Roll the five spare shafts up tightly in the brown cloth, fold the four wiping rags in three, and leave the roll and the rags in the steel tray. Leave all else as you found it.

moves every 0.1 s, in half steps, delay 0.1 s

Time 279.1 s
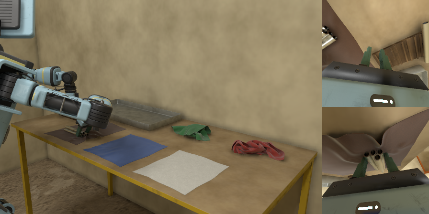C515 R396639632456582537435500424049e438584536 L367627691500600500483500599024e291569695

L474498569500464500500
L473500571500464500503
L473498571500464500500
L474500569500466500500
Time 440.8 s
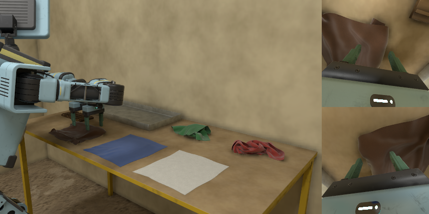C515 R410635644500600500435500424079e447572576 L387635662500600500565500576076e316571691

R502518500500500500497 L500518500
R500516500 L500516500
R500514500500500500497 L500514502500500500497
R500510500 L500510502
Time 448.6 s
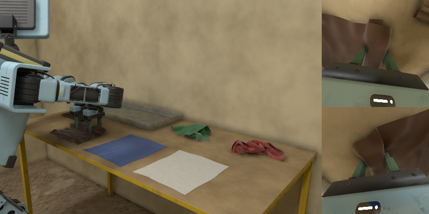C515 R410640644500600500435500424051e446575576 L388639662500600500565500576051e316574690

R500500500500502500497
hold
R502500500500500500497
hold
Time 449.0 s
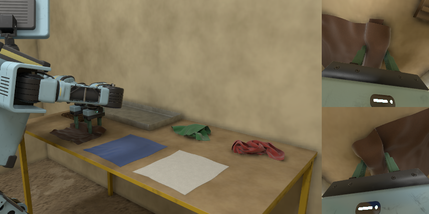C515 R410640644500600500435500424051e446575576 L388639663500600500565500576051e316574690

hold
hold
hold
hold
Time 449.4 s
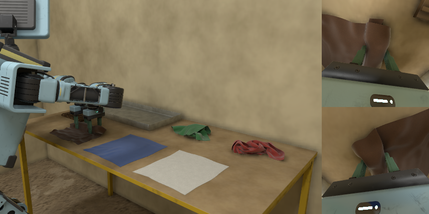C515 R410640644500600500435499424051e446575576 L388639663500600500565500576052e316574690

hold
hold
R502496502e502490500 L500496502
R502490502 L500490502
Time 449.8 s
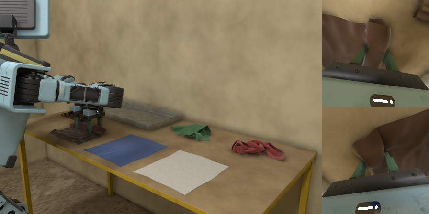C515 R410640644500600499435499424051e446575576 L388639663500600500565500576052e316574690

R502478502 L502478502
R503468505 L503468505
R507454509 L507456507500500500497
R510448514500500500497 L512448512500500500497e508470501
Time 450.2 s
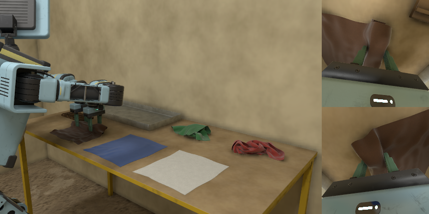C515 R411636645500600500435500424048e447572576 L388635663500600500566500576049e316572691

R514444516 L516442516e510462501
R514442518500500500497 L515442518
R509464509 L508464511
hold
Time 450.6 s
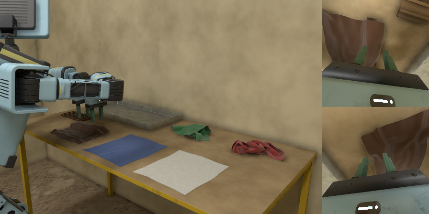C515 R413624648500600500435500424042e447567578 L391624666500600500566500576046e318565691

L500500500
R500500500
R500500500500500500509 L500500500500500500505
R498502500 L498504500
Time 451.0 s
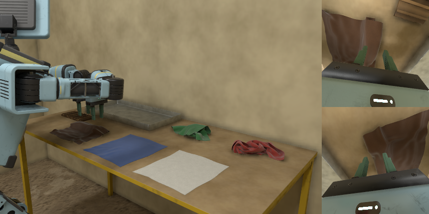C515 R414622648500600500435500424042e447566578 L391622667500600500565500576047e318565691

R498508498500500500521 L498510498500500500516
R497518495 L497518495
R495528493500500500521 L493526493500500500516
R493534491 L491532491
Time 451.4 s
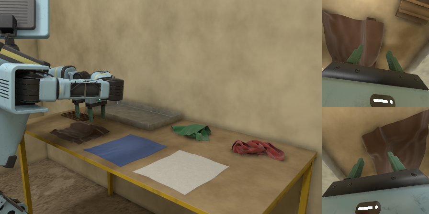C515 R413625647500600500435500424077e447567578 L390625666500600500566500576073e318566691

R491536493500500500506 L493536491500500500504
R495534495 L495534493
R497534495 L497532495
R498528498 L496528497
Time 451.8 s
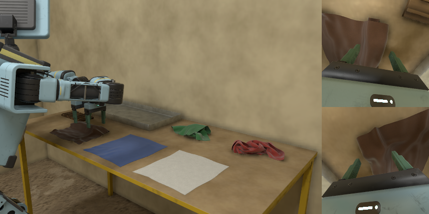C515 R412632646500600500435500424090e447571577 L389632664500600500566500576084e317570691

R500524500 L498524498
R500520500 L500520500
R500518500 L500518500
R500514500 L500514500
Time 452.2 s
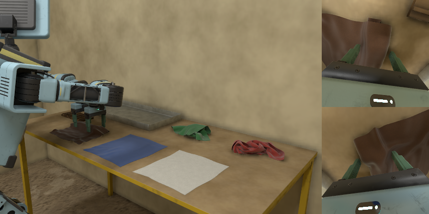C515 R412637646500600500435500424090e446574577 L389637664500600500566500576084e317573690

R500514500 L500514500
R500512500 L500512500
R500508500 L500508500
R500504500 L500504500
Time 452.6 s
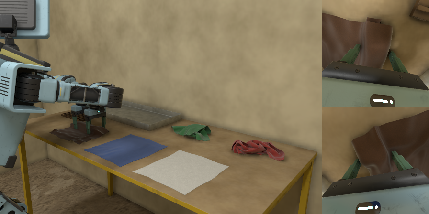C515 R412640646500600500435500424090e446576577 L389640664500600500566500575084e317574690

hold
hold
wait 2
R500500500500500500495 L500500500500500500495
hold
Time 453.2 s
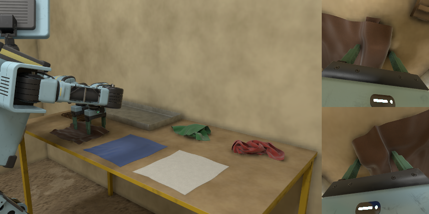C515 R412640646500600500435500424090e446576577 L389640664500600500566500576084e317575690

R500500500500500500496 L500500500500500500497
hold
R500500500500500500496 L500500500500500500497
hold
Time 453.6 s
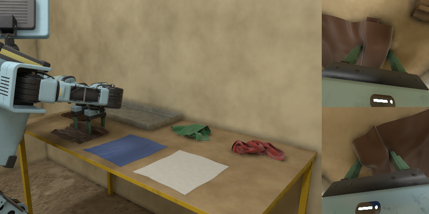C515 R411640646500600500435500424081e446576577 L389640664500600500566500576076e317575690

R500500500500500500497 L500502502500500500497
hold
R500500500500500500497
R500500500500500500490 L500500500
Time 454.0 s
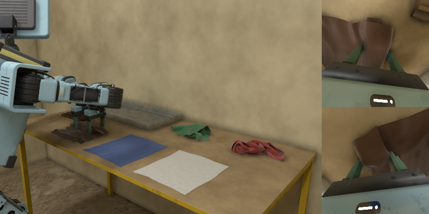C515 R411640646500600500435500424074e446576577 L389640664500600500566500575071e317575690

L500500500500500500497
R500502500500500500506
hold
hold
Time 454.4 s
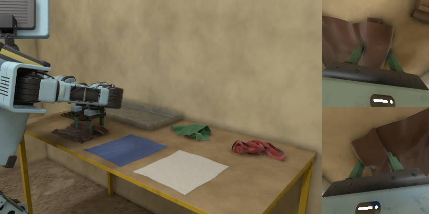C515 R411640646500600499435499424070e446576577 L389640664500600499566501576068e317575690

R500500500 L502502500500500498497
L502502500500500498496
hold
L500502500502500500503
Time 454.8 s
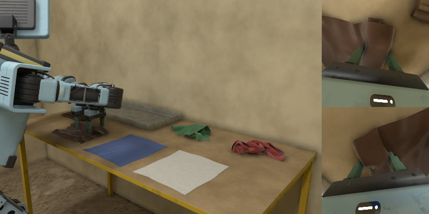C515 R411640646500600499435499424070e446576577 L389640664500600499566500576064e317575690

hold
L500500500500500500500
hold
hold
hold
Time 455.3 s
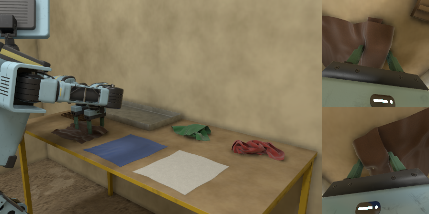C515 R411640646500600499435499424070e446576577 L389640664500600500565500576067e317575690

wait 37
R500500500500500500495 L500500500500500500497
L500500500500500500496
hold
hold
hold
R500500500500500500496 L500500500500500500497
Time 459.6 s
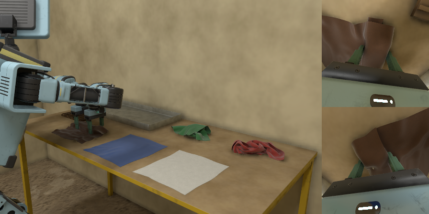C515 R411640646500600499435499424065e446576577 L389640664500600500565500576063e317575690

hold
hold
hold
R500500500500500500497 L500502500500500500497
hold
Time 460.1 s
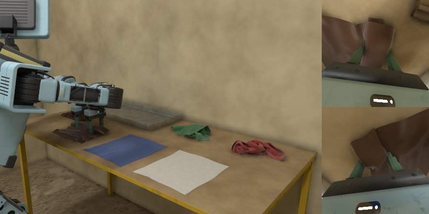C515 R411640646500600499435499424059e446576577 L389640664500600500565500576057e317575690

hold
R500500500500500500497
R500500500500500500496 L500500500500500500497
hold
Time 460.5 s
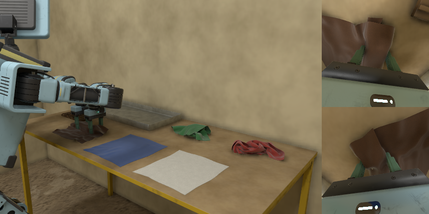C515 R411640645500600499435499424055e446576577 L389640664500600500565500576055e317575690

hold
R500500500500500500495 L500500500500500500495
hold
R500500500502500500495 L500500500500500500495
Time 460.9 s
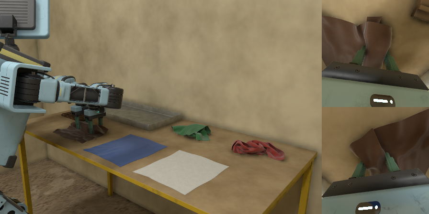C515 R411640645500600499435499424052e446576577 L389640664500600500565500576052e317575690

hold
hold
R502502500500500498505
hold
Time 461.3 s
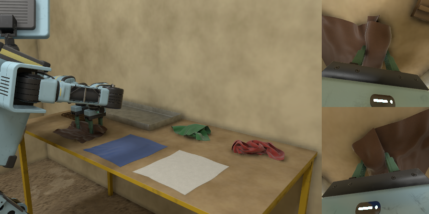C515 R411640645499600500435499424050e446576576 L389640664500600499565501576051e317575690

R500502500500502498505
R500502500500502500500
L500502500500500500505
R502502502500500500500
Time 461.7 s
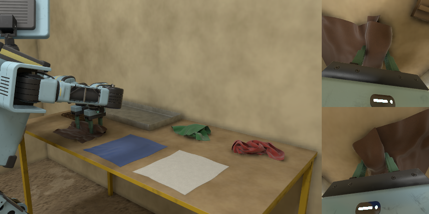C515 R411640645500600500435500424049e446576576 L389640664500600500565500576051e317575690

hold
hold
hold
hold
hold
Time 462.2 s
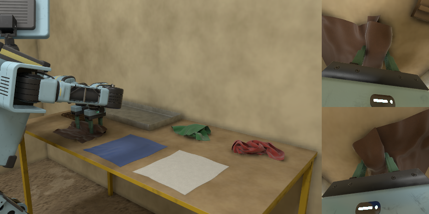C515 R411640645500600500435499424049e446576576 L389640664500600499565500576051e317575690

hold
hold
hold
hold
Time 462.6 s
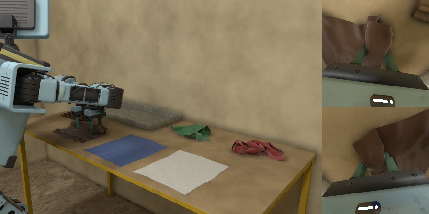C515 R411640645500600500435499424049e446576576 L389640664500600499565500576051e317575690

R500500500 L500500500
R500498500 L500498500
R500496500 L500496500
R500492500 L500494500
R500490500 L500490500e502488502
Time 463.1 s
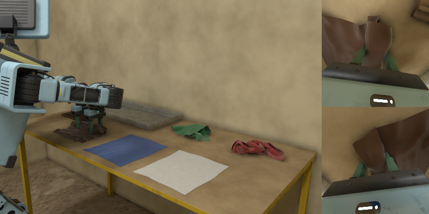C515 R411640645500600500435500424049e446576576 L389640664500600500565500576051e317575690

R500488502500500500505e502486502 L500488500500500500505
R502486502500500500505 L502486502500500500505
R502484502500500500505 L502484502500500500505
R502482500500502500505 L502480502500500500505
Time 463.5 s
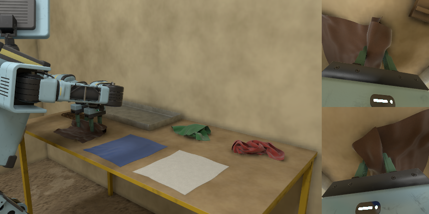C515 R411638646500600500435500424041e446573577 L389637664500600500565500576042e317572690

R502478502500500500505 L502478502500500500505
R502476502500500500505 L502476502500500500505
R501472504 L502472502500500500505
R503468505500500500505 L504468503
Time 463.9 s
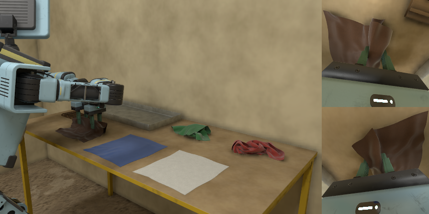C515 R412634646500600500435500424035e447572577 L389633665500600500565500576035e317570691

R505468505500500500505 L505470505500500500495
R507466507500500500505 L507468507
R507466507498500502505 L507466509500500500495
R503478507500500500505 L503478507
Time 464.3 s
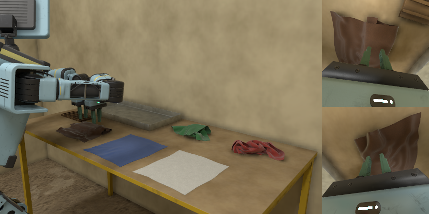C515 R413626647500600500435500424025e447568577 L390626666500600500565500576026e317567691

R500494502500500500505 L500494502500500500495
R500502500498500500505 L500500500
R500502498500500500505 L502500500500500500495
R500500500500500500505
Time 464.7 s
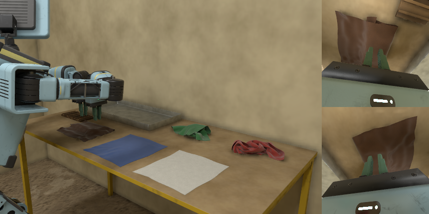C515 R413624648500600500435500424015e447567578 L391623666500600500565500576016e317566691

R500500500500500500505 L500500500500500500497
R500500500500500500505 L500500500
R500500500500500500505 L500500500500500500497
R500500500500500500510 L500500500500500500503
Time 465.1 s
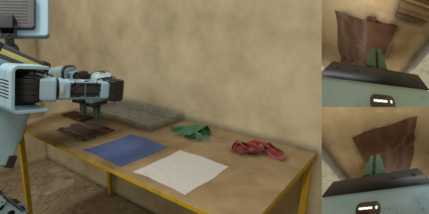C515 R413624648500600500435500424005e447567578 L391623666500600500565500576005e317566691

R500502500500500500507
R500502500500500500524 L500502500500500500526
R502504500 L500504500
R502506502500500500537 L502506502500500500526
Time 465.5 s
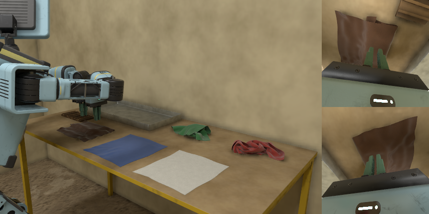C515 R413624648500600500435500424009e447567578 L391623666500600500565500576020e317566691

R502508502 L502508502
R502506502500500500529 L502508500500500500526
R502506502 L500508500
R502508502500500500527 L500508502500500500527
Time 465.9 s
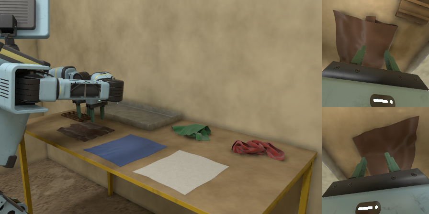C515 R414625648500600500435500424060e447568578 L391625667500600500565500576060e318567691

R502508502 L500508502
R502506502500500500523 L502508502500500500524
R502508502 L502508500
R504510503500500500509 L502510500500500500508
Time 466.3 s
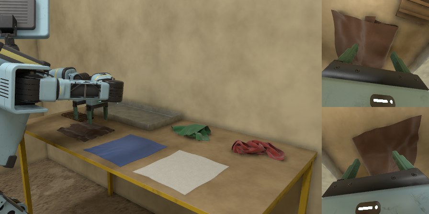C515 R414627649500600500435500424101e446569578 L391627667500600500565500576102e318568691

R504516503 L502516502
R502524502 L502522502
R502528502 L500528500
R502528502 L500530500
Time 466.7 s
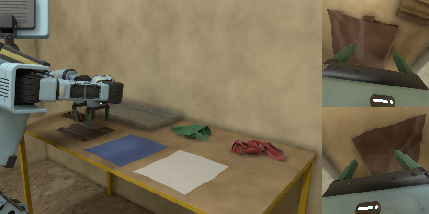C515 R414630649500600499435500424110e446571578 L391630667500600500565500576110e318569690

R502526500 L502526500
R500522500 L502520500
R500518500 L500518500
R500516500 L500516502
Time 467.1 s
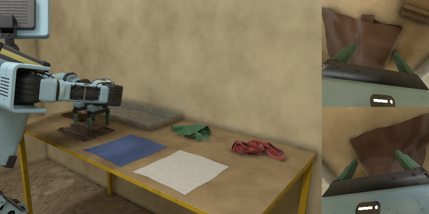C515 R415636649500600500435500424110e445574578 L392636667500600499565500576110e318573690

R500514500 L500514502
R500514500 L500514500
R500512500 L500512498
R500508500 L500508500
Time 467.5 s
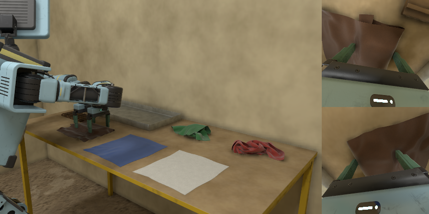C515 R415639649500600499435500424110e445575578 L392639668500600500565500576110e318574689

L500504500
hold
hold
hold
R500500500500500500497 L500500500500500500497
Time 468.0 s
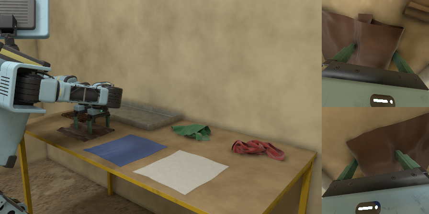C515 R415640649500600500435500424110e445576578 L392640667500600499565500576110e318575689

hold
L498500500
hold
R500500500500500500495 L500500500500500500496
